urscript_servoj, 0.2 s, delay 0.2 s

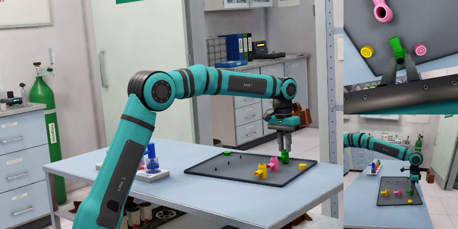R joints 17 25 77 0 78 -12, 868 -245 63, 0 0 -100, 8 100 0, 19. Camera -708 -1081 530, 74 65 -17, 64 -76 -8
servoj([0.2951, 0.4383, 1.3379, 0.0005, 1.3618, -0.2154])
rq_move(210)

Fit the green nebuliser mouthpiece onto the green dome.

servoj([0.2513, 0.3673, 1.3786, 0.0009, 1.3919, -0.1628])
rq_move(223)
